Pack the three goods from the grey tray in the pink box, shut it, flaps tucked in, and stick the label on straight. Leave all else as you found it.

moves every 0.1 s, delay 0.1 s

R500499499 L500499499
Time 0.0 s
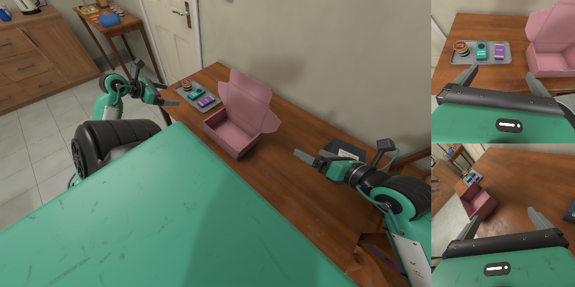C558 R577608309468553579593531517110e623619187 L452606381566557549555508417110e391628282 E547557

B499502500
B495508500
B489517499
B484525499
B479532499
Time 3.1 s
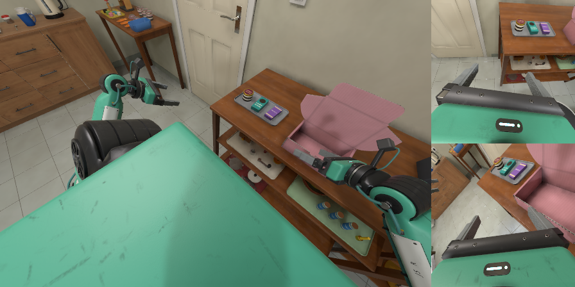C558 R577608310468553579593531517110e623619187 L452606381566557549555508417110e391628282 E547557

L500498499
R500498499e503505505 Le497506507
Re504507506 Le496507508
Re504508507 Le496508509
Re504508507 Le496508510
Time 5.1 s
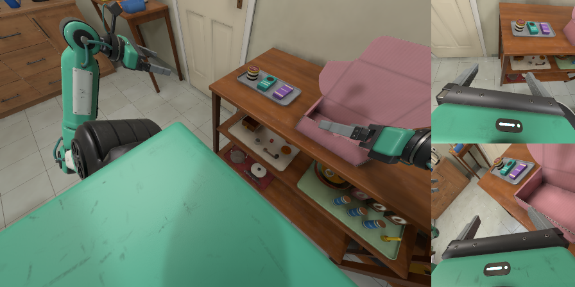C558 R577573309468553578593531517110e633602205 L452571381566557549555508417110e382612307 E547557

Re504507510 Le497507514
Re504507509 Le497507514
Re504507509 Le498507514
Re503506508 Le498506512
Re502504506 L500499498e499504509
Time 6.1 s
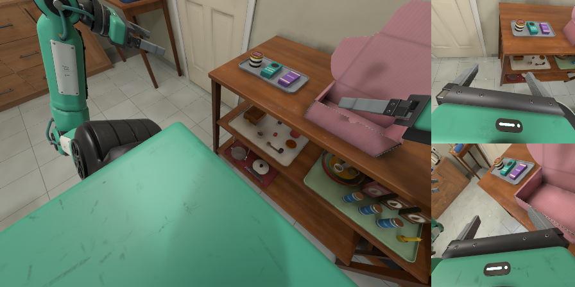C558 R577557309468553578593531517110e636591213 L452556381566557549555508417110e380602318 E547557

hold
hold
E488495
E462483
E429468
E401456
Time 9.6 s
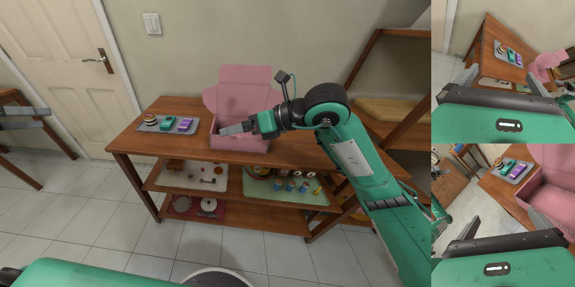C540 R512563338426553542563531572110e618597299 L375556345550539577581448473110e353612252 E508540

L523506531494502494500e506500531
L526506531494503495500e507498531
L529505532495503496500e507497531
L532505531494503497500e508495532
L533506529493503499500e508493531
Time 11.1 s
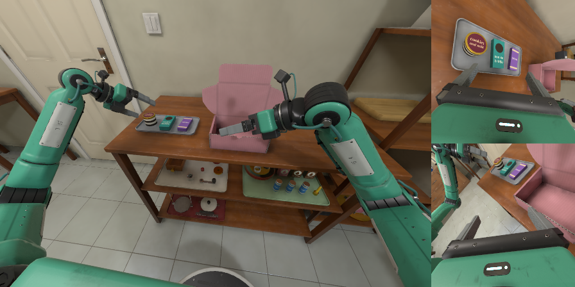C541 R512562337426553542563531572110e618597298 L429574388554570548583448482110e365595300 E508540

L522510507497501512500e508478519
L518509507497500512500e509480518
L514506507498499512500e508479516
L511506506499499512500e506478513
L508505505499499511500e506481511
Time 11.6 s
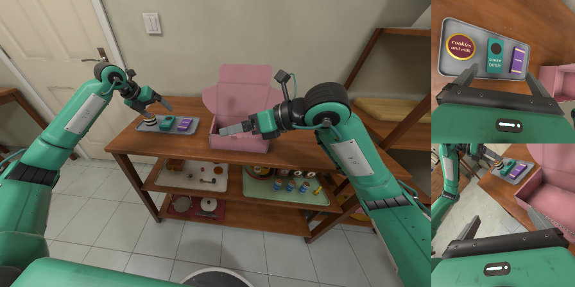C541 R512563337426553542562531572110e618597298 L440580393536583543593467484110e369584310 E508540

L505504504499499510500e506483510
L503503504500498510500e506484509
L502502504500498509500e505482508
L500501503500498508500e504485506
L498500503501498508500e504488505
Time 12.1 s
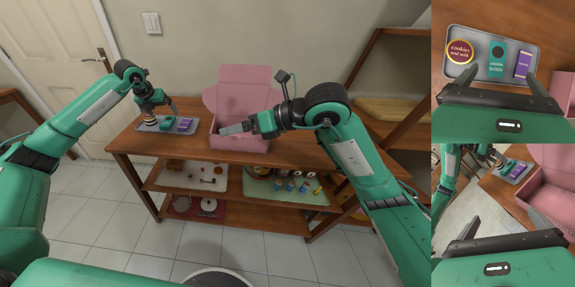C541 R512562337426553542562531572110e618597298 L442583396518589542598486488110e372573315 E508540

L498500503501498507500e503488504
L498500502500498505500
L499499501500499504500e504493504
L499499501501499503500e503493503
L499498500501500502500e502496502
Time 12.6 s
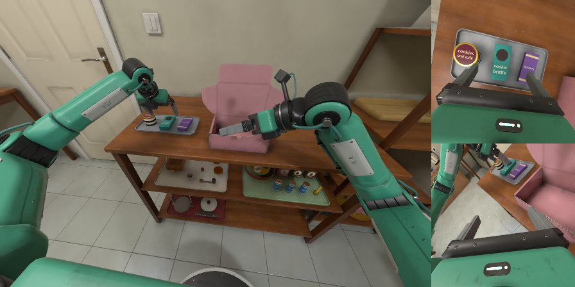C541 R512563337426553541562531572110e618597298 L441584398506590543600498491110e373567317 E508540

L500499499500500501500
hold
hold
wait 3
L500498498
hold
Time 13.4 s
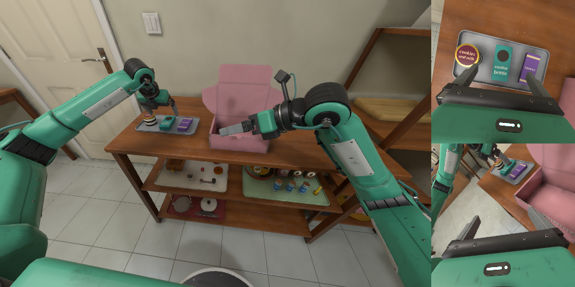C541 R512563337426553541562531572110e618597298 L441583398504590544600500491110e373566317 E508540

hold
L501498499
hold
L501499499500500500466
L500499499
hold
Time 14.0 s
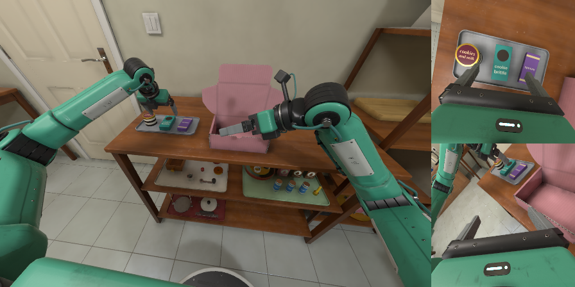C541 R512563337426553541562531572110e618597298 L441583398504590543600500491094e373566317 E508540

hold
L501500499
L500509503
L500520508
L500526511
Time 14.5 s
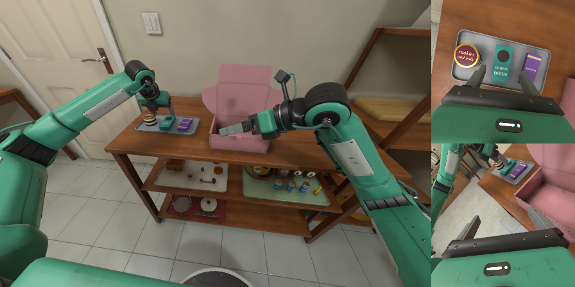C541 R512563337426553542562531572110e618597298 L440586400504590544600500491076e373567317 E508540

L500527511
L499523509501499500500
L500518507
L500509503
L500502500
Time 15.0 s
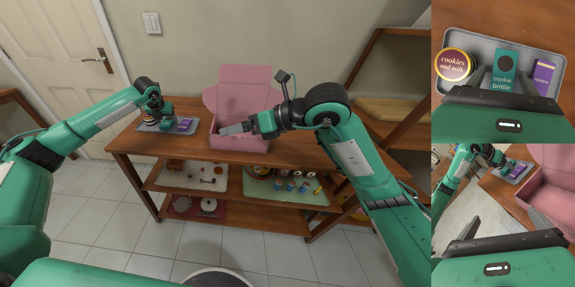C541 R512563337426553541562531572110e618597298 L440599405504590544600500492076e374572317 E508540

hold
L501498499500500500466
hold
hold
L500499499
R502499500500500500460 L500497499
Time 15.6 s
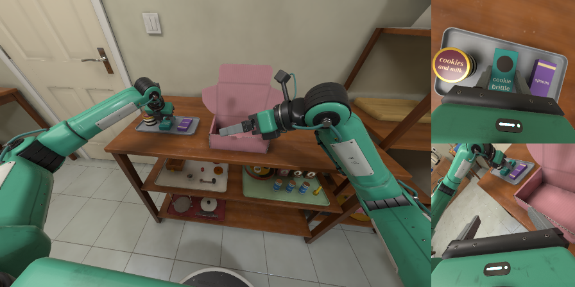C541 R512563337426553541562531572110e618597298 L440599405504590544600500492049e375573317 E508540

R512496507501497498460 L501486496
R523492515501494495460 L503473493
R533488522502491493460 L512468486500501501500
R540487527502489492471 L521470478500502501500
R541486529502489491500 L529474472500503500500
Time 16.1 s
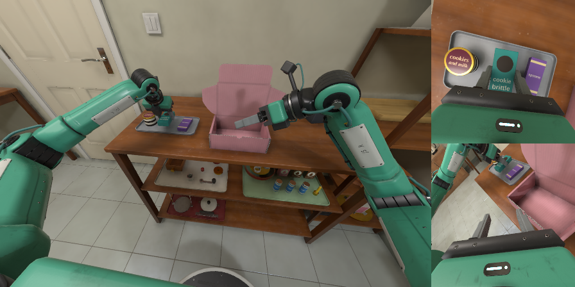C541 R521560344427557536558525577048e622593297 L442590402504590544600500491049e375569318 E508540

R541486529502489491500 L534477469500503500500
R541486528502489491500 L539480470500503500500
R541486529503489491500e500488504 L543483474499503500500e522490516
R541486529503489490500e495476510 L547488479
R541487529502489490500e496468510 L549492484
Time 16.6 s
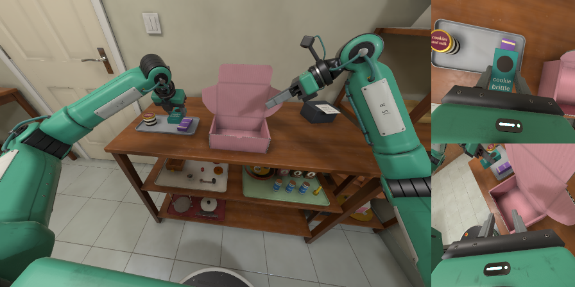C541 R544552361430568523543513590040e624582299 L462578387506590544599500486049e382564324 E508540

R541486529502489490500e500460506 L551495487
R541486529503489490500e501453504 L552497490
R541486529503490491500 L551498491
R539487528503491491500e495449501 L552498491e540489516
R531490523502492492500e494452500 L552499492e541482511
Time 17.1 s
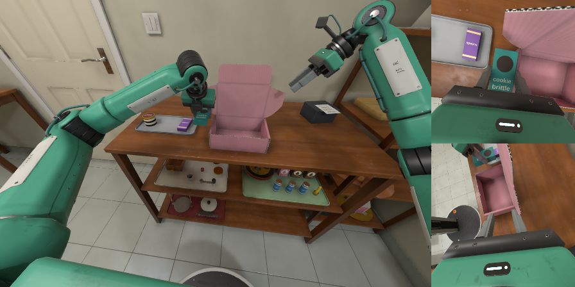C541 R567546378440579511523504597040e622560303 L490576380506590543599500486049e403561335 E508540

R524490514502495494500e489470504 L551497492e542486510
R511495508 L551497491
L551499491
L550500492
L546501493
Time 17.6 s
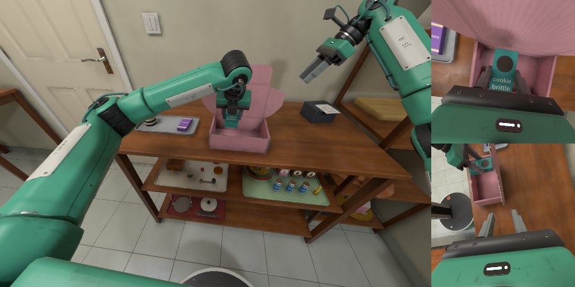C541 R577542385445583508514500599040e620546303 L519576376506590543599501486049e428554340 E508540

L535506495
L522511497
R498499499 L509508498
hold
hold
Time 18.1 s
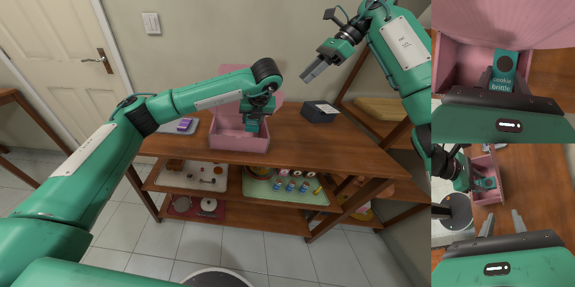C541 R577542385446584508515500599040e619546303 L536580374506590543599501486049e443554340 E508540

hold
hold
hold
R498498498 L498499500
R497498498 L497499500
hold
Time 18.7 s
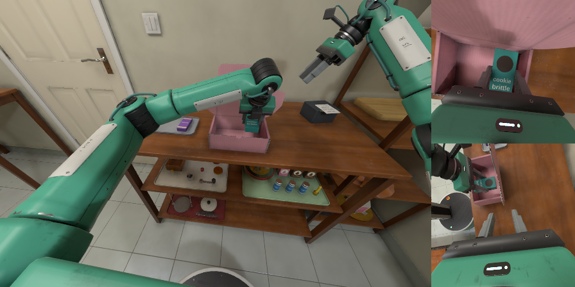C541 R577542385446584508515500599040e620546303 L535580374506590543599500485049e443554340 E508540

hold
hold
L499510500
L498521501
R499499499 L497527502
L497529502
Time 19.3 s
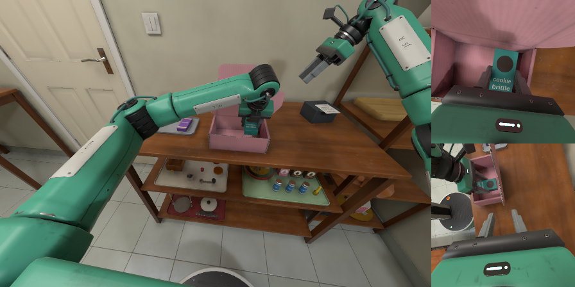C541 R577542385446584508515500599040e620546303 L535585374506590543599500485049e442557341 E508540

L498524502
L498519501
L499514499
L499511499501500500513
L499506499
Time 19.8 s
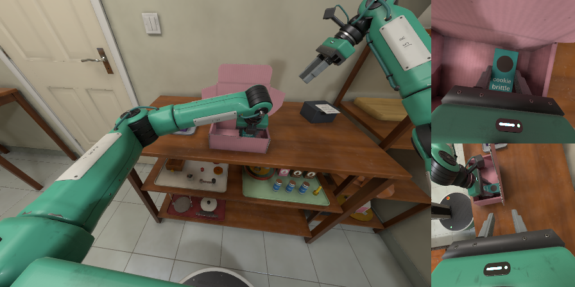C541 R577542385446584508515500599040e620546303 L534598375506590543599500485049e440564341 E508540

L499501499
hold
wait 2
L498486495
L498473492
L497466490
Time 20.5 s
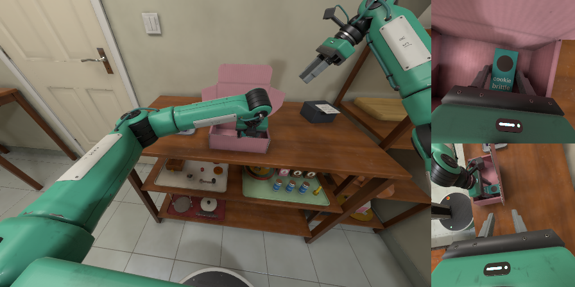C541 R577542385446584508515500599040e620546303 L534597374506590544599500485062e440564340 E508540

L495463490500500500509
L485460493
L474461496502500499500
L462475502504501499500
L453489508505501499500
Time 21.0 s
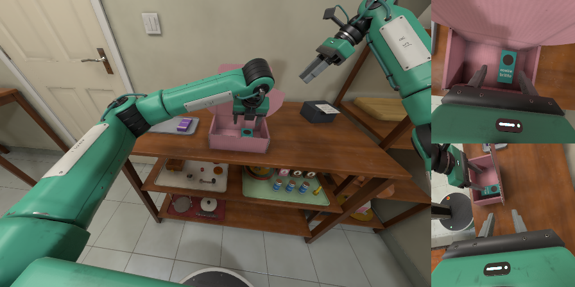C541 R577542385446584508515500599040e620546303 L528577371507589545599500485071e435553340 E508540

L449497511505501499500
L450500511505501499500
L450500511506501499500
L450500511506501500500
L449500512505501500500
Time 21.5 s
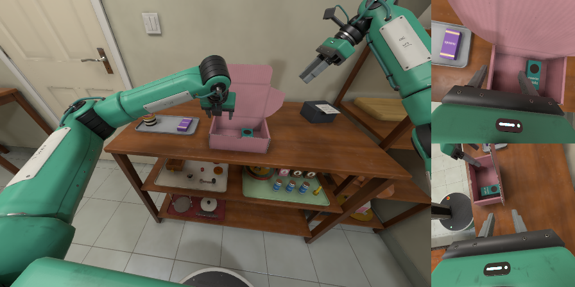C541 R577542385446584508515500599040e620546303 L502575377510584554599500483071e408556336 E508540

L451502512505501499500
L452505513506501499500
L453508514506501499500
L456514515
L460517515
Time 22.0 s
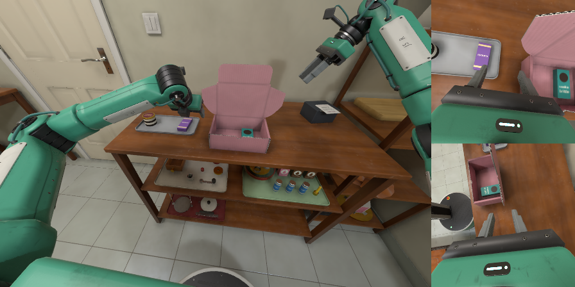C541 R577542385446584508515500599040e620546303 L475577384512577562598500481071e383562324 E508540

L470516513
L480514509
L490507505
L497501501
hold
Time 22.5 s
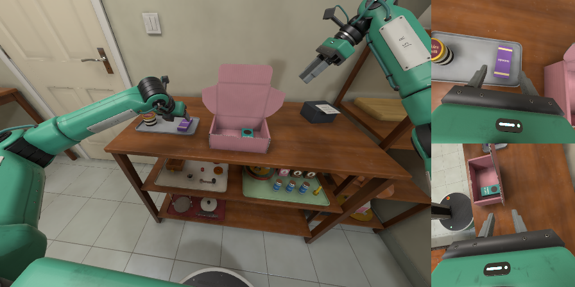C541 R577542385446584508515500599040e620546303 L460585391512577563598500481071e373566316 E508540

hold
hold
hold
L502499499
hold
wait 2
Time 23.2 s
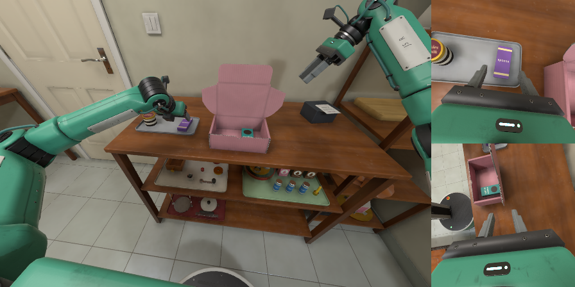C541 R577542385446584508515500599040e620546303 L460585391512577563598500481071e373566317 E508540

L501507506
L503516514501501500500e505506504
L505521518e508506506
L505521518500500500500
L504518515
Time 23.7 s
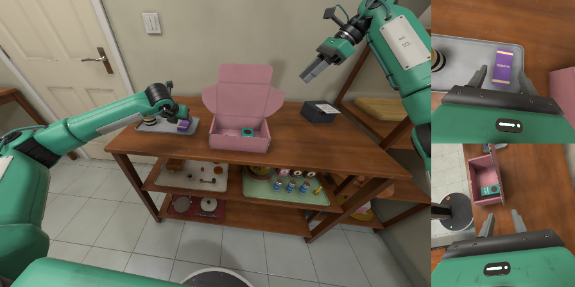C541 R577542385446584508515500599040e620546303 L462593397513577563598500480071e375568318 E508540

L502514512
L502507506
hold
hold
L499499499500500500466
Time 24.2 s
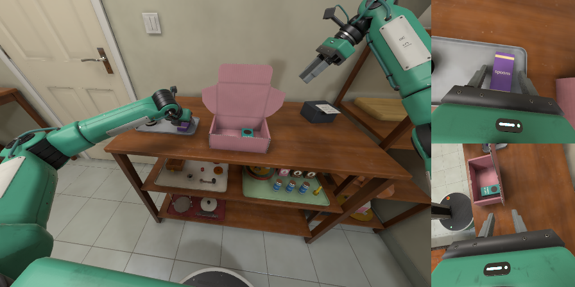C541 R577542385446584508515500599040e620546303 L463598402513577563598500480071e378571320 E508540

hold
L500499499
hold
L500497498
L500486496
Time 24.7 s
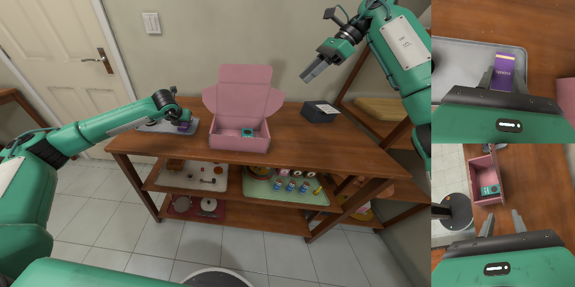C541 R577542385446584508515500599040e620546303 L463598402513577563598500480044e377571320 E508540

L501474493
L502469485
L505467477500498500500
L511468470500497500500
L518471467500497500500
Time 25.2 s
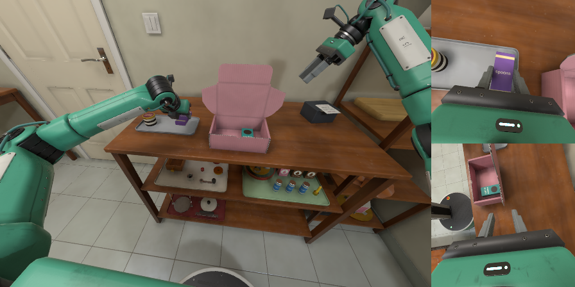C541 R577542385446584508515500599040e620546303 L465584394512576563598500482045e377566320 E508540

L529477471
L540485477500499500500e531488520
L547492484e538491523
L550496489e542494523
L549498491e545495521
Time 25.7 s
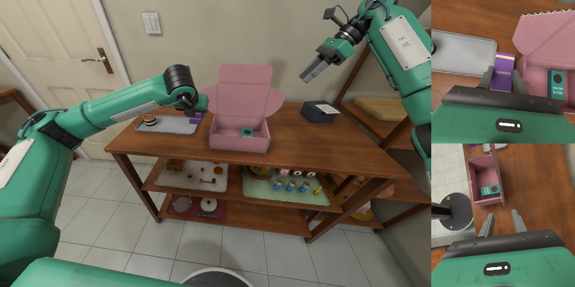C541 R577542385446584508515500599040e620546303 L484575382510576564599500485043e389560328 E508540

L549499491e546496519
L548499491e546497516
L548498491e545495513
L549499491
L548498492
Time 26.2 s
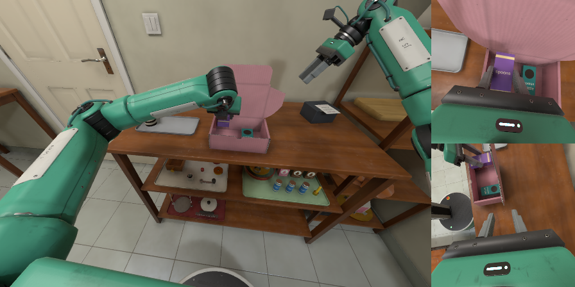C541 R577542385446584508515500599040e620546303 L512575377510576564599500485043e414557338 E508540

L546499491
L543501492
L532506494
L519511497
L508508499
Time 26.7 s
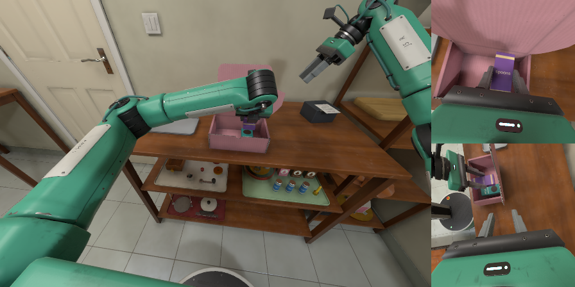C541 R577542385446584508515500599040e619546303 L534577374510577564599500485043e437555341 E508540

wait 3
L499499499
hold
L498499499
hold
hold
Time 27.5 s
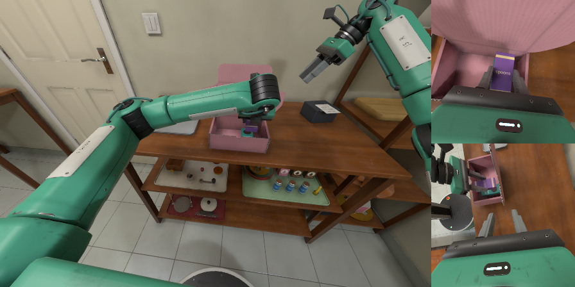C541 R577542385446584508515500599040e620546303 L535579374510576564599500484043e439556341 E508540

hold
L498511501
L498523502
L498524503
L498520502500500500500
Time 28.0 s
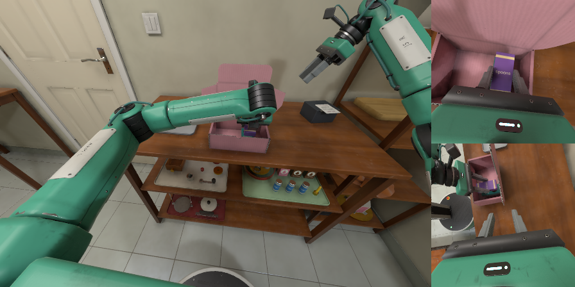C541 R577542385446584508515500599040e620546303 L535585374510576564599500484043e438559341 E508540

L498517500
L499512499500499500514
L499506499
hold
hold
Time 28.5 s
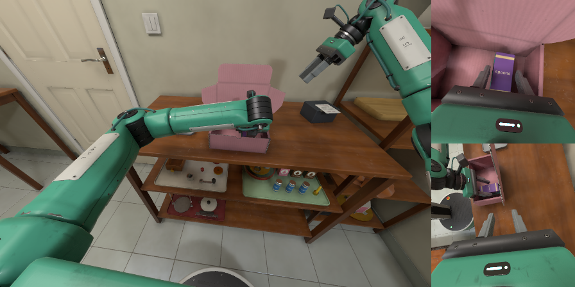C541 R577542385446584508515500599040e620546303 L534593375509577564599500485057e438564341 E508540

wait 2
L499486495
L498473491
L494466489
L488465489500500500528
L473472495
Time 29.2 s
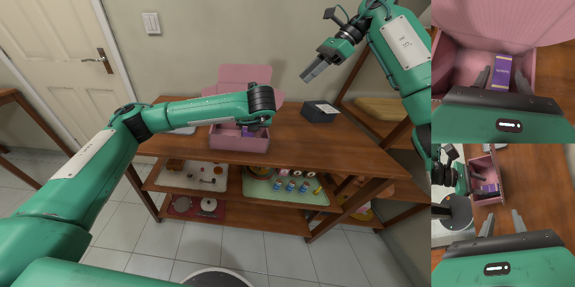C541 R577542385446584508515500599040e620546303 L533583372509577564599500485057e437559341 E508540

L458481502499500500500
L450491507
L448498510499500500500
L449501511498500501500
L449502511
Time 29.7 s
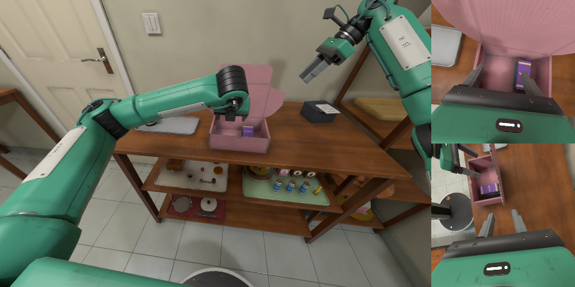C541 R577542385446584508515500599040e620546303 L512575374510577563599500485085e418557339 E508540

L449501511499500500500
L449501511499500500500
L448501512498499500500e458504481
L450501511e460502479
L450501511
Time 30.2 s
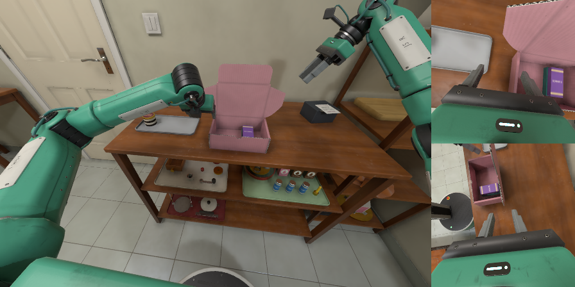C541 R577542385446584508515500599040e620546303 L484576380509579560599500485085e392560330 E508540

L450502512499500501500
L450502513
L450503513500500500500
L450503513
L450503513
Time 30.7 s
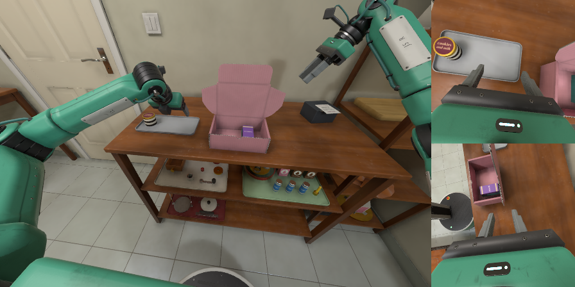C541 R577542385446584508515500599040e620546303 L456578388509580559599500485085e372563316 E508540

L451504513
L451503513e478500476
L451503513
L455502512
L464502510
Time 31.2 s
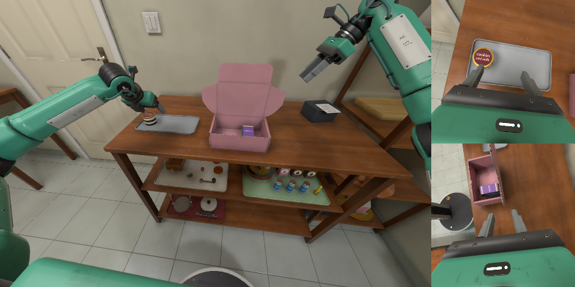C541 R577541385446584508515500599040e620545303 L429579396509580560599500485085e359563302 E508540

L474501507
L488500503
L497499499
hold
hold
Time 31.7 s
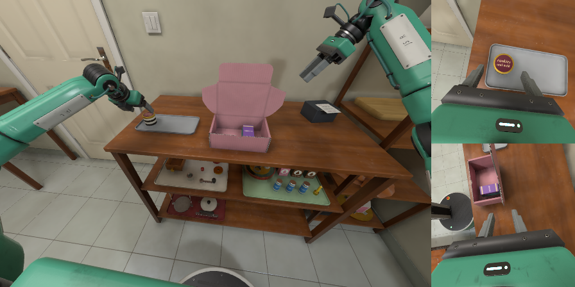C541 R577541385446584508515500599040e620545303 L417580399509580560599500485085e356564297 E508540

hold
hold
L502499499
hold
hold
L501498499
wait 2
L501508506
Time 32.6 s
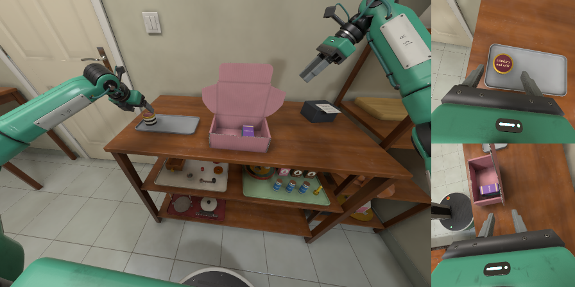C541 R577541385446584508515500599040e620545303 L417580399509580560599500485085e356564298 E508540

L503518513
L504523516
L504523516
L503520514
L502516511
